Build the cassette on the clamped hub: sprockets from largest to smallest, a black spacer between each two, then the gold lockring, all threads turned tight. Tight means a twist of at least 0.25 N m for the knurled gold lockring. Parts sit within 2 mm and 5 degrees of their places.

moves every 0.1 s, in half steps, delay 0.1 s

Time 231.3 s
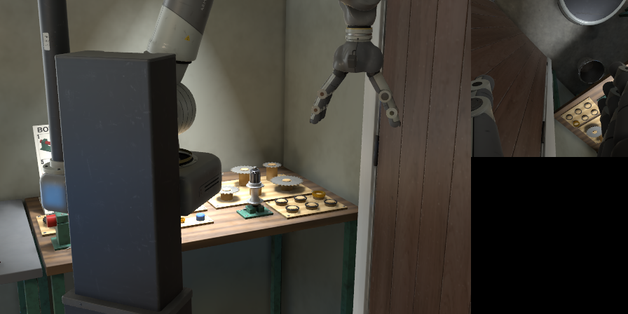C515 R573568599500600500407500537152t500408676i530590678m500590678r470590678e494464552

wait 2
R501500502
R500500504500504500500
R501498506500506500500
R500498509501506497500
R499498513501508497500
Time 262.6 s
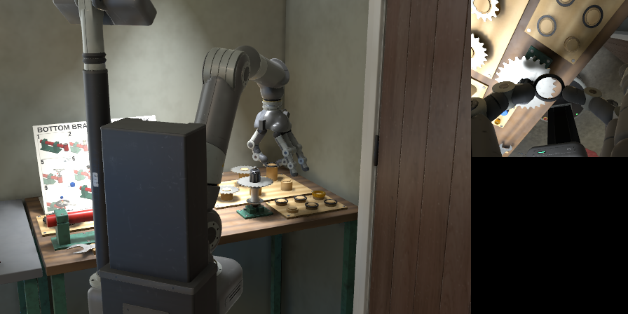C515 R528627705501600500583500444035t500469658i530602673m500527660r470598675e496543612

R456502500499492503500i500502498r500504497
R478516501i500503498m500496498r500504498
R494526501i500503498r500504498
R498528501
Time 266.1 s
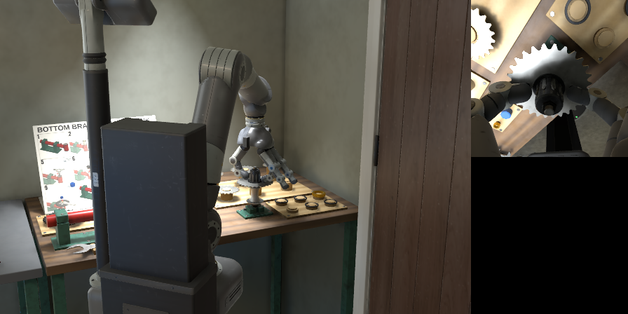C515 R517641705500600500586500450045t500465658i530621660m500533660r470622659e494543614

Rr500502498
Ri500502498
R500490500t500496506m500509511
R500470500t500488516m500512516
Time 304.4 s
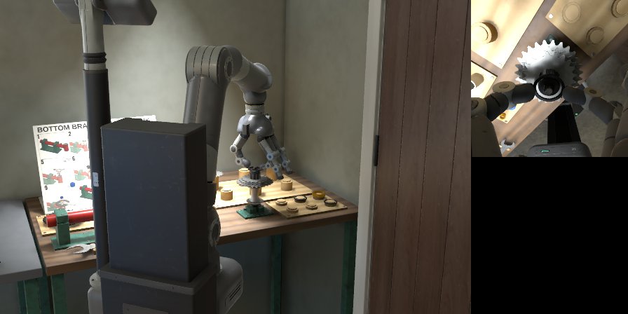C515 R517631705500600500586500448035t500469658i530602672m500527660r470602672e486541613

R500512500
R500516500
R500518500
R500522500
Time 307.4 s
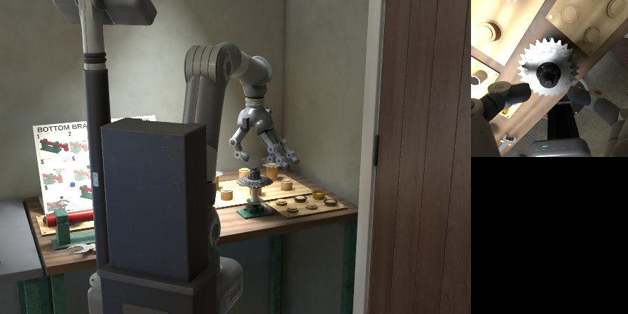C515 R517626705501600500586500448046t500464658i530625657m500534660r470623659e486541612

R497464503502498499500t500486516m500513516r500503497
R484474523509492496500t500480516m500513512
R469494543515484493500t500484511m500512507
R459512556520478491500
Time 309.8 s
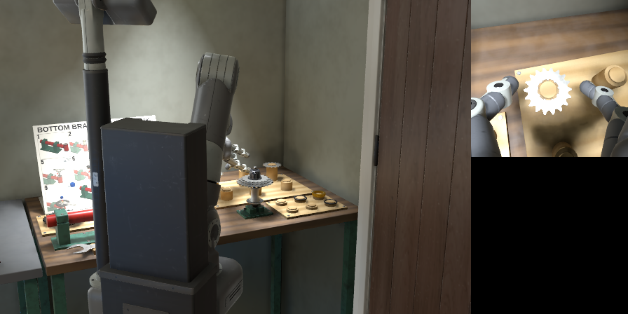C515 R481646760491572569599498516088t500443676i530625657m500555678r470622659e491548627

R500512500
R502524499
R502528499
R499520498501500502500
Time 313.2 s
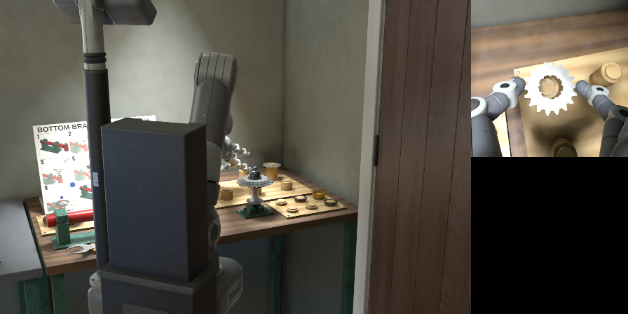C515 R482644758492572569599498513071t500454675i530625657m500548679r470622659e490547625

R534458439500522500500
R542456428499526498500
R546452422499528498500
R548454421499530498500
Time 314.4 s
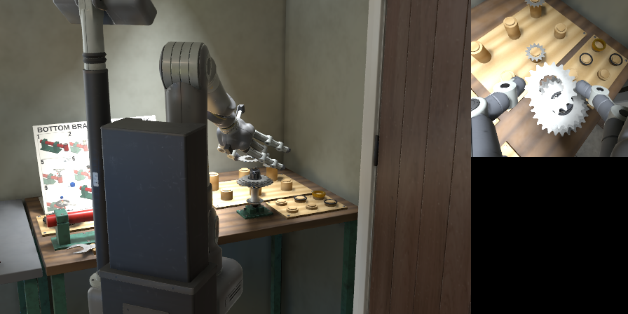C515 R513624709534571562589497455071t500454675i530625657m500548679r470622659e475536578

R515516476497510499500
R507524490
R501528497
R500526500
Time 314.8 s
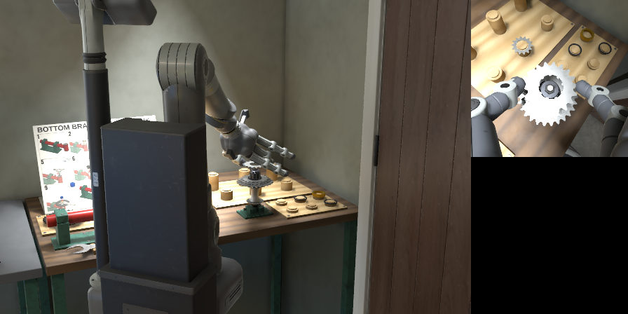C515 R515627704537571559587496450071t500454675i530625657m500548679r470622659e474536575

R499516498
R500506500
hold
hold
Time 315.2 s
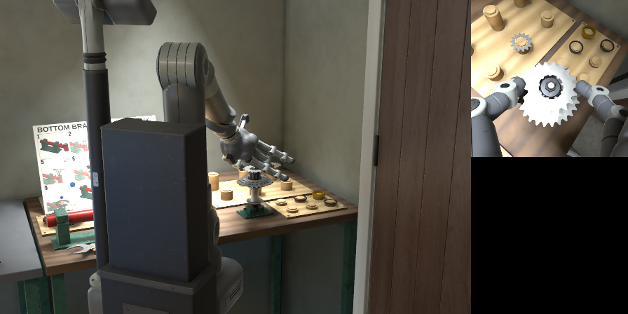C515 R515630704538571559587496450071t500454675i530625657m500548679r470622659e474536577

hold
R500500500500502500500
hold
hold
R500500500500502500500
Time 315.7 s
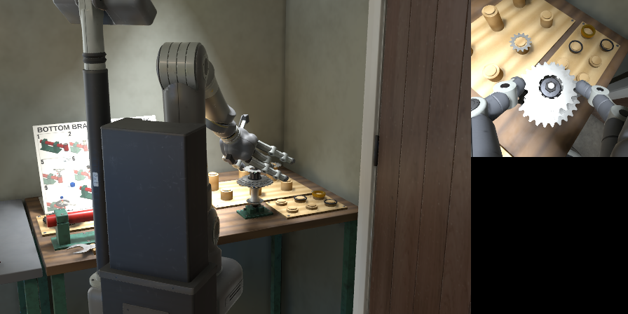C515 R515630704538572559586496449071t500454675i530625657m500548679r470622659e474536577

hold
R498502501
R500506500
R500512500500502500500
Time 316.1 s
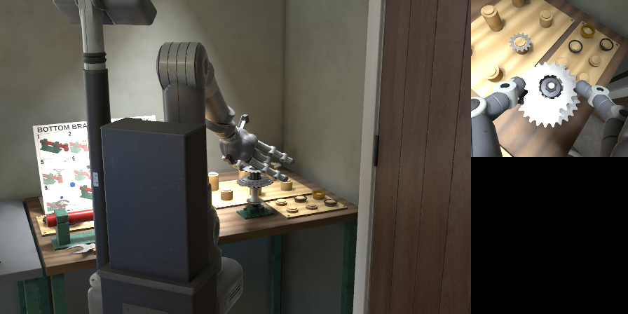C515 R515631704539572558586496449071t500454675i530625657m500548679r470622659e474536577

R500516500
R499516498
R499510498
hold
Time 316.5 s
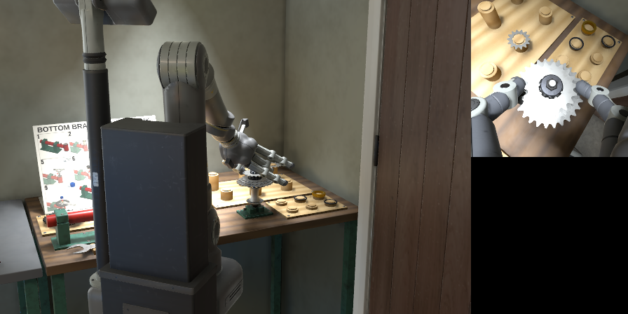C515 R515634704539572558585496448071t500454675i530625657m500548679r470622659e474536579

hold
R500504500
R500508500
hold
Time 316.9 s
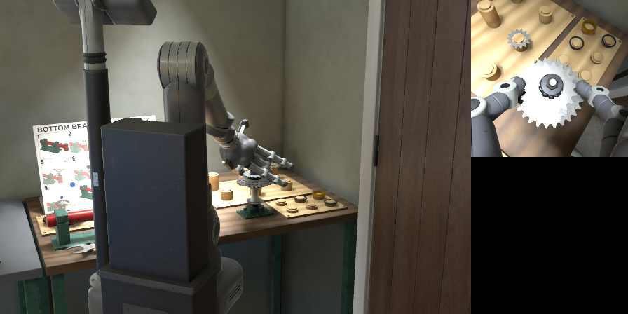C515 R515635704539572558585496448071t500454675i530625657m500548679r470623659e474536580

hold
hold
Rt500499501m500494500r500501499
Rt500499500m500499500r500501500
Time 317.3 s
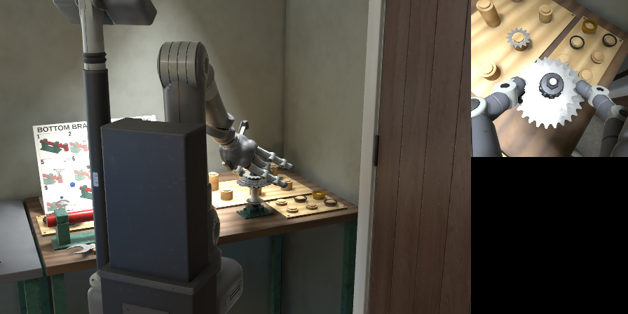C515 R515635704539572558585496448071t500454675i530625657m500548679r470623659e474536580

Rt500499501m500501500
R500500500t500498501m500503500r500501499
Rt500497501m500504500r500500501
Rt500491500m500508499r500501500
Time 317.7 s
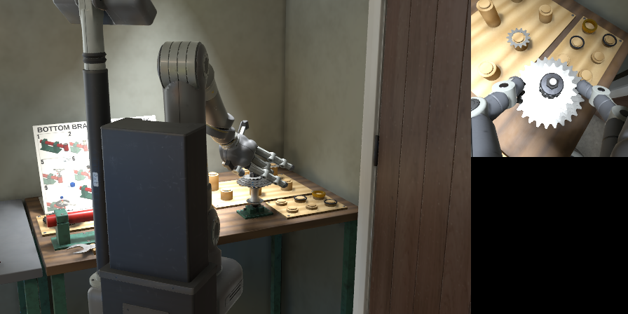C515 R515635704539572558585496448076t500451676i530625657m500551679r470623658e474536580

Rt500491500r500501499
Rt500492500m500504500
Rm500501500
Rr500501499
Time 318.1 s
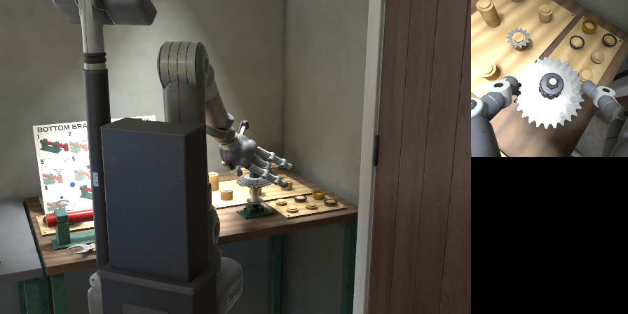C515 R515635704539572558585496448092t500442676i530625657m500558678r470624658e474536580

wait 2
R500480500t500508500m500492500
R505460502498500501500t500512498m500488499
R524466514492506506500m500488496
R544486530484514514500t500510492m500488489
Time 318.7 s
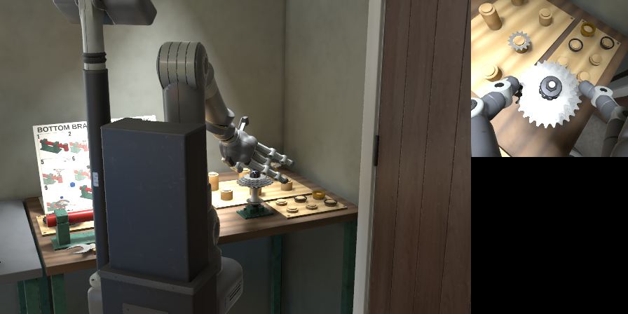C515 R516631704539572558585496448081t500447676i530625657m500551678r470624657e474536578

R553512540479518521500t500511487m500487483
R554528537479518522500t500511487m500495494
R556534536479518522500t500506497i500498502m500498500r500498502
R558536535479518522500t500497501i500500499m500499496r500501500
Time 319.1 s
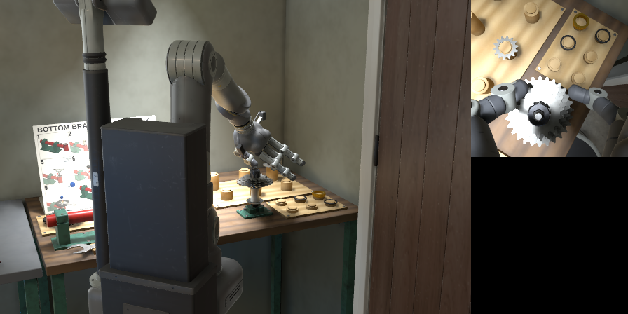C515 R526632711534584542579499438051t500461665i530625657m500535664r470624657e478536594

R556536536481518522500t500498499m500497494
R556536536481518522500t500500495i500501499
R556536536480518524500t500503495i500503497m500501500
R558536535480520524500t500503498i500503498m500495498r500499501
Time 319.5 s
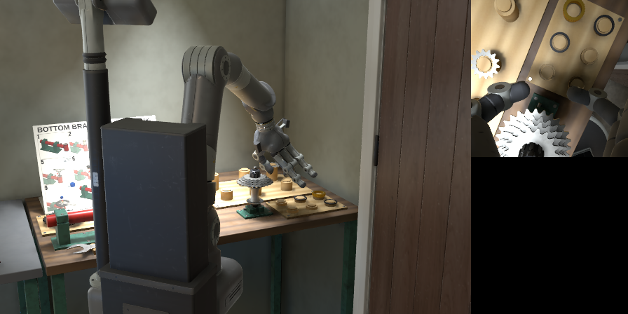C515 R538640719524594524569501428048t500462662i530621660m500533660r470624657e486542616

R558536535481520522500t500501499i500503497m500500499r500500499
R556538536481518522500t500500501m500497499r500500499
R550540532483516521500t500500499m500502501r500502498
R543544527488514517500r500505496
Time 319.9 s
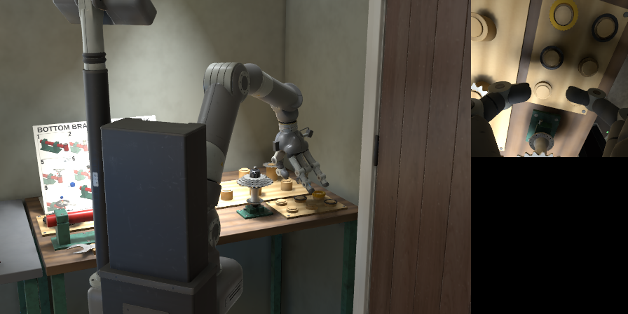C515 R550649726508599506557500418044t500464659i530623658m500532659r470621660e498556638

R524540515493508510500
R509536505r500503497
R499522498
R499506498
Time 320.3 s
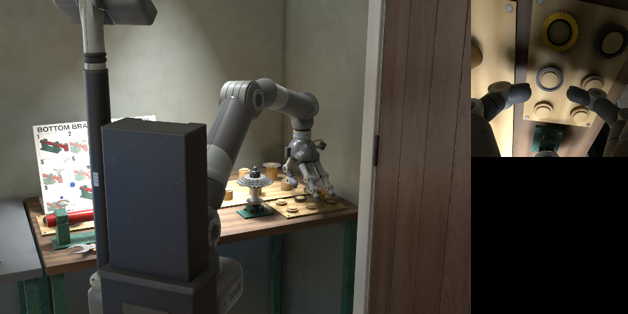C515 R556658730500600499552499414045t500464658i530624657m500533660r470625657e506567648

hold
hold
hold
R499512498
R499522498e507500497
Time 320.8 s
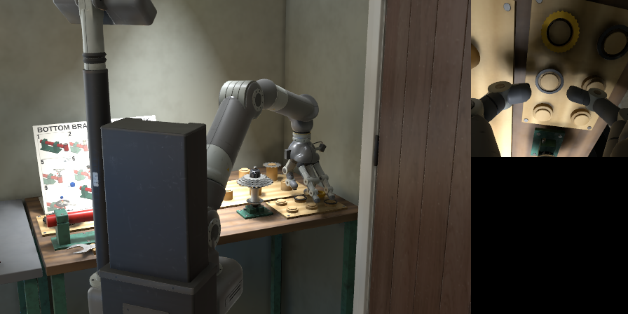C515 R556659730500600500552500414045t500464658i530624657m500533660r470625657e506567648

R499526498
R501522497
R500512500
hold
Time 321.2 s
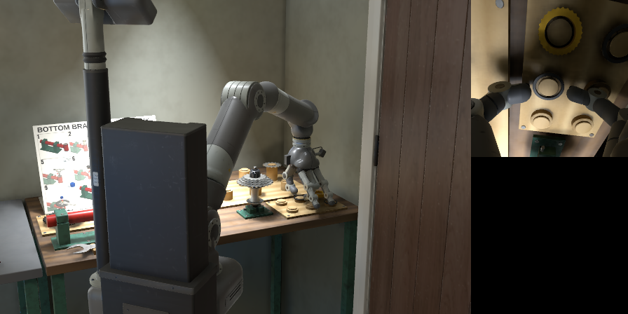C515 R556664729500600500552500414045t500464658i530624657m500533660r470625657e507568648

hold
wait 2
Rt500503500m500495500
hold
Rt500503500m500495500
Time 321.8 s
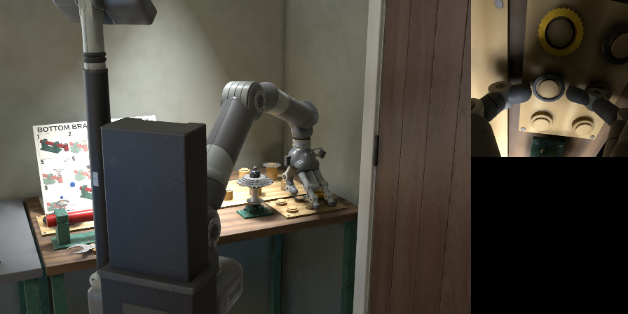C515 R556664729500600500552500414042t500465658i530624657m500531660r470625657e507568648

Rt500502500m500499500
Rt500505499i500497503m500496498r500497503
Rt500501500i500501500m500499500r500500501
Rt500503499i500497502m500494498r500497503
Rt500506498i500495504m500490496r500495504
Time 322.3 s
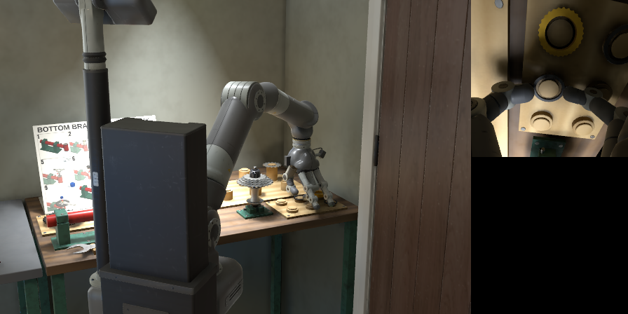C515 R556664729500600500552500414036t500468658i530624658m500528660r470624658e507568648

Rt500507497i500491507m500488495r500491507
Ri500493505r500492506
Ri500496503r500492506
Ri500499501r500492505
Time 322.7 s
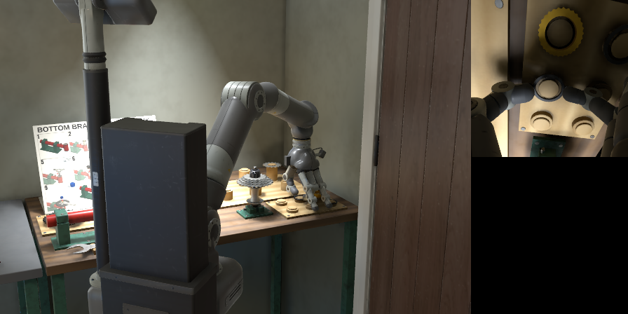C515 R556664729500600500552500414036t500468658i530610669m500527660r470616664e507568648

Rm500489496r500492505
Ri500501499r500492505
Rr500492505
R500492500t500506497m500490496r500492504
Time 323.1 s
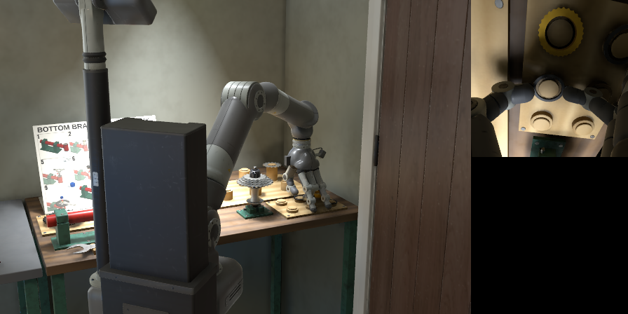C515 R556664729500600500552500414036t500468658i530608670m500528660r470606671e507568648

R500478500i500496502
R497464497502498499500t500506498i500495503r500496502
R490458493500494500500i500495503r500496502
R479450488500490500500t500505498i500495503
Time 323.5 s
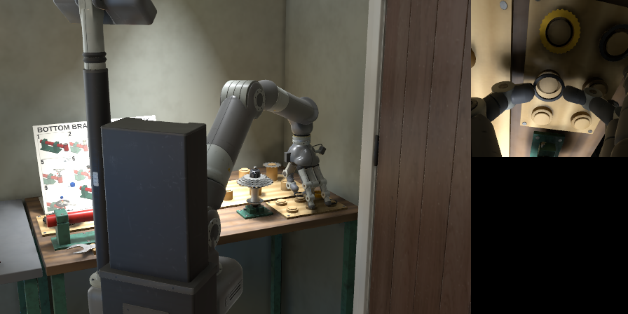C515 R555660729500600500552500415036t500468658i530605672m500528660r470598675e506566647

R465440481500486500500m500491497
R455430472500482500500i500498501
R451424469500480500500m500492497
R448424468498480501500i500499500
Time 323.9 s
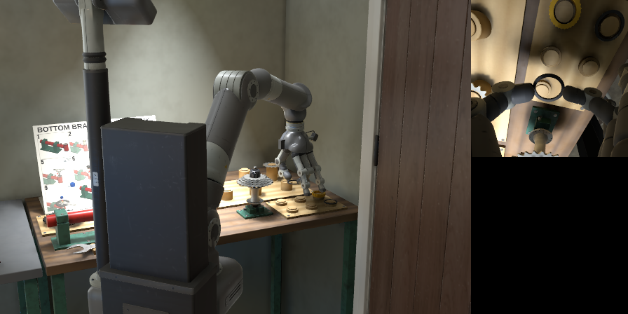C515 R548647725501600501561500421036t500468658i530601674m500527660r470595676e501558640

R446422467498478501500t500504498m500493497
R440432464498478501500i500498501
R432448456498478501500i500497501
R427464454498478501500
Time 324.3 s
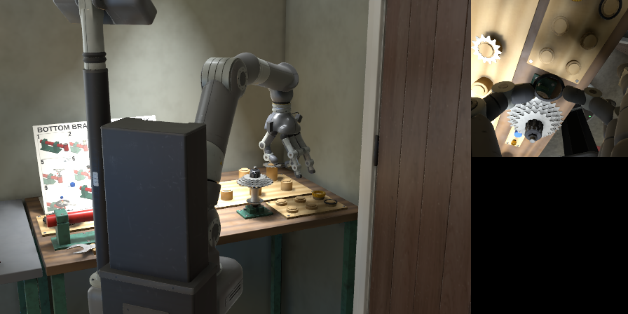C515 R537631718501600501573500431036t500468658i530599675m500527660r470595676e494549628

R427476454498480501500
R436486461498484501500i500499500
R452496471498488501500
R469510481498492501500
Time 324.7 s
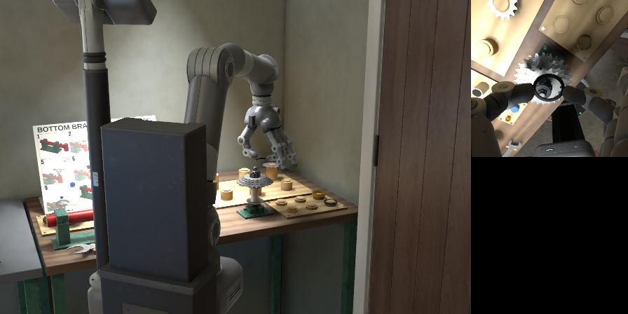C515 R521625708501600501582500443036t500468658i530596676m500527660r470595676e487542616

R485520491
R495526498
R500528500
R500520500
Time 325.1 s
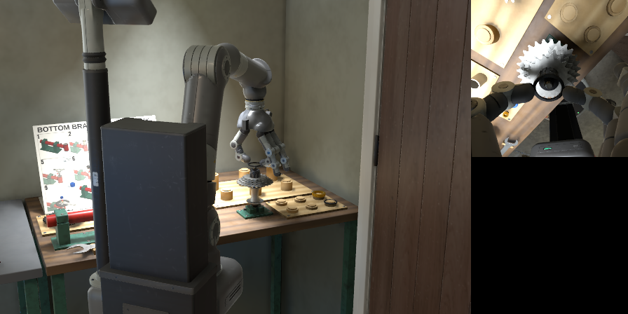C515 R517628705501600500584500446036t500468658i530596676m500527660r470595676e485541613

hold
hold
hold
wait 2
R502504499
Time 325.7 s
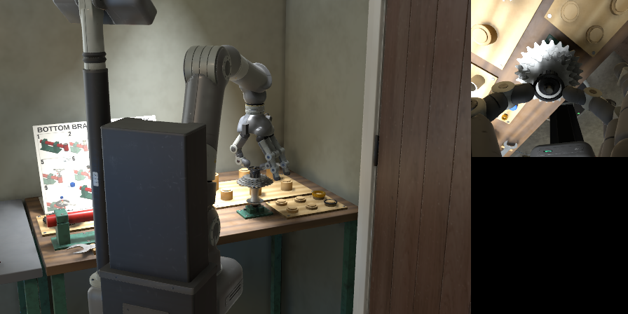C515 R517631705501600500584500446036t500468658i530596676m500527660r470595676e485541614

R502508499
R502516499
R500520500
R499524498
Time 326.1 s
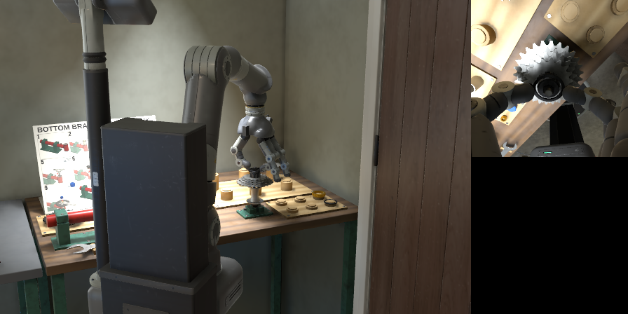C515 R517633705501600500584500446036t500468658i530596676m500527660r470595676e486541614

R499522498
R500514500
hold
hold
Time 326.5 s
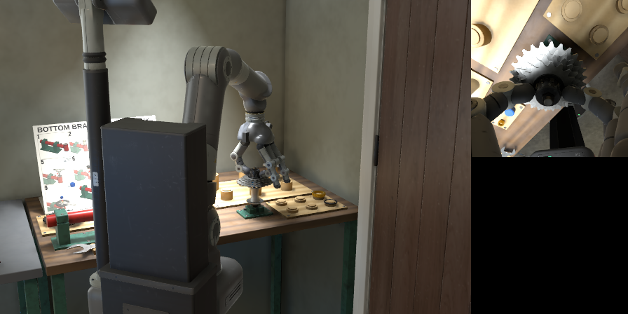C515 R517637705501600500584500446035t500468658i530596676m500527660r470595676e486542615

Rt500503499m500495498
Rt500501500m500498500
R500498500t500499500m500501500
Rt500498500m500502500
Rt500496500m500504500
Rt500496500i500513493m500506500r500513493
Ri500517491m500505500r500517491
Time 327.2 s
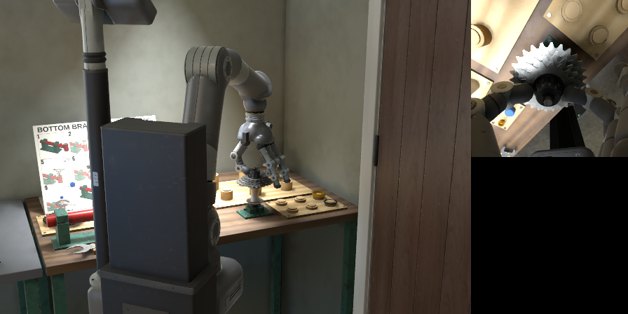C515 R517637705501600500584500446040t500466658i530596675m500529660r470595676e486542615

Ri500516490r500520487
Ri500515489r500515489
R500496500i500512490r500512490
R500488500i500508494r500508494
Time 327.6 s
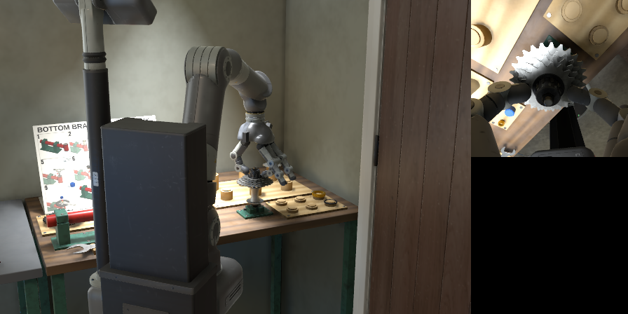C515 R517637705501600500584500446046t500464658i530615665m500533660r470616664e486542615

R500470500i500505497r500505496
R500454500i500503498
R499454498
R500464500r500503497
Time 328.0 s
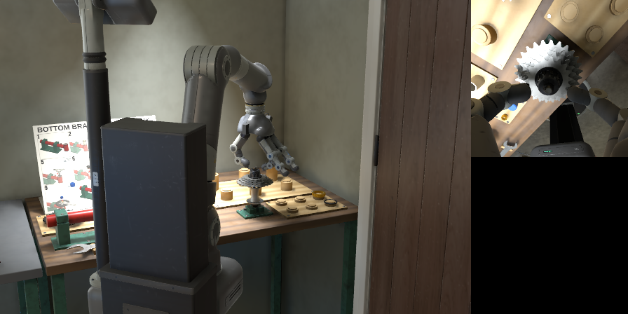C515 R517630705501600501584500446046t500464658i530624657m500533660r470622659e485541613

R500480500
hold
hold
hold
R500482500t500496507m500509512
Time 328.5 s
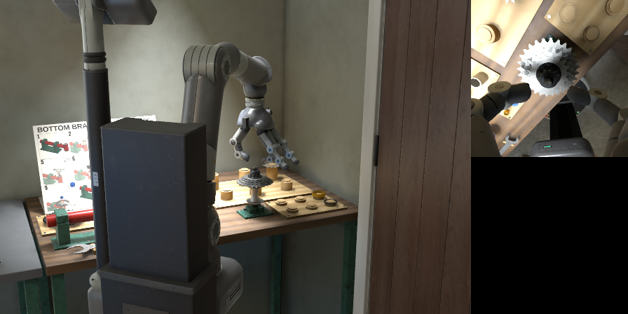C515 R517626705501600500584500446046t500464658i530624657m500533660r470622659e485541613

R501464506502498499500t500487516m500512516
R507472534507496497500t500484516m500510512
R514494566515494493500m500509507
R518516588520492491500
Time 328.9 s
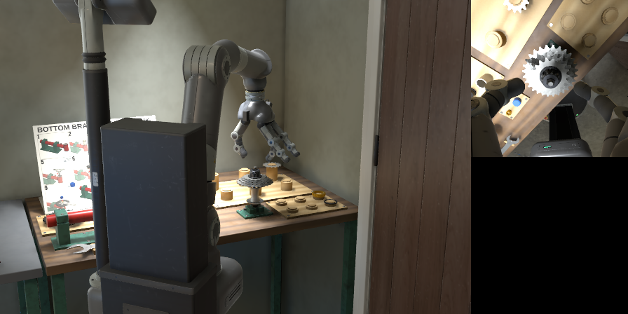C515 R518621710502600504585500448072t500450674i530624657m500546675r470622659e485541613

R518524593524492489500
R518528595526492489500
R519528597527490486500
R519528597527490486500
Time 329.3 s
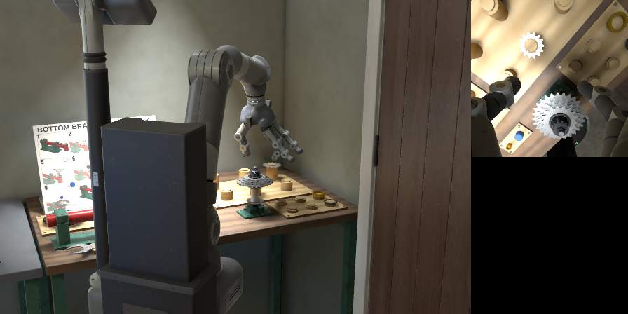C515 R522626731509597521589501454081t500447676i530624657m500551678r470623659e487544622

R519528597526492489500
R521530596526492489500e517526538
R521530596527490488500
R521528596527490488500
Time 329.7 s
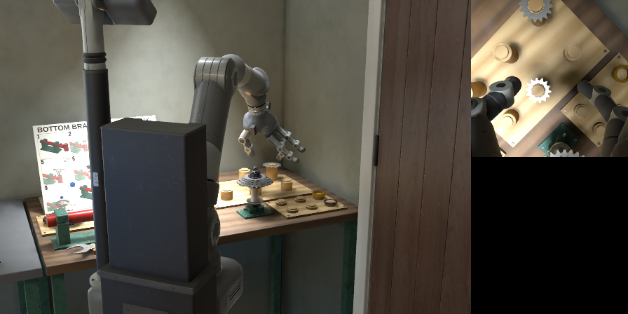C515 R527632753516591538592501460081t500447676i530624657m500551678r470623659e490550631

R519528597527492488500
R519530597526492489500
R521530596526492489500
R520530589526492489500
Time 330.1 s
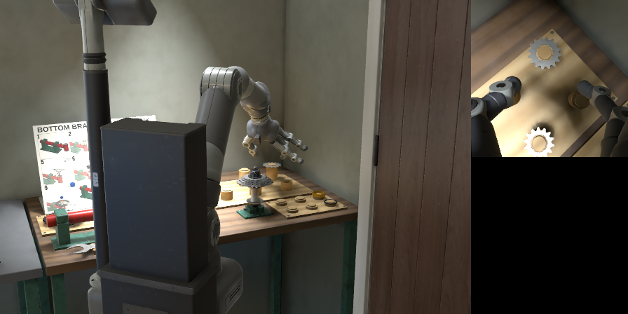C515 R531638774520581554594499467081t500447676i530624657m500551678r470623659e493558642

R516528579522492490500
R510530551515494493500
R505530522509498496500
R502518504
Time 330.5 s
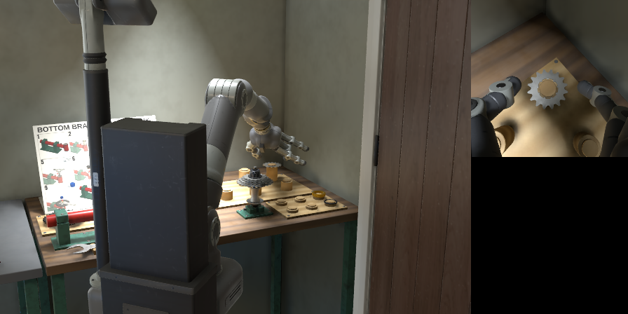C515 R534645788522573565596497471081t500447676i530624657m500551678r470623659e496567651

R500506500
R500500500
hold
hold
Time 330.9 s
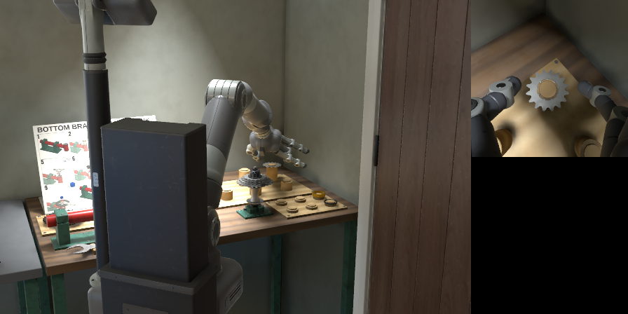C515 R534646789522572566596497471081t500447676i530624657m500551678r470623659e495567652

hold
R500512500
R500524500
R500528500
R499520498
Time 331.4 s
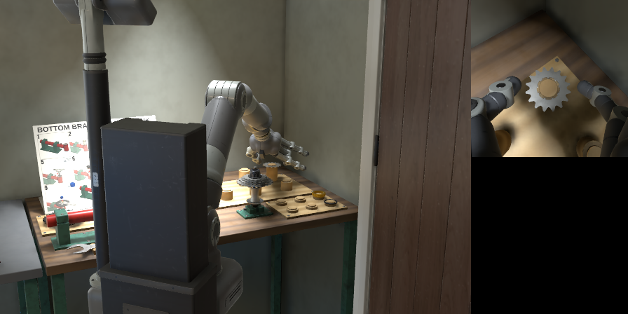C515 R534649789522572566596497471081t500447676i530624657m500551678r470623659e495568652

R499512498
hold
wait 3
Rt500508500m500490500
hold
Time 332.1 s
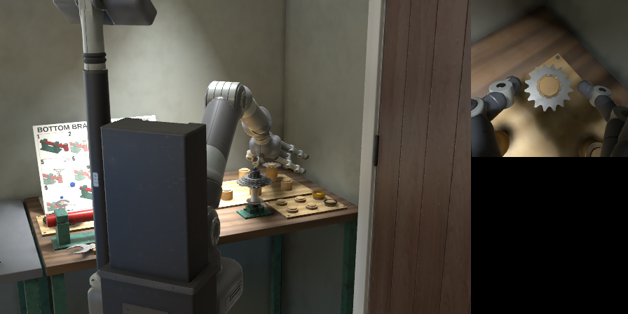C515 R534652788522572566596497471081t500447676i530624657m500551678r470623659e495568653

Rm500491500
Rm500492500
Rt500503500m500492500
Rt500505500
Rt500507500
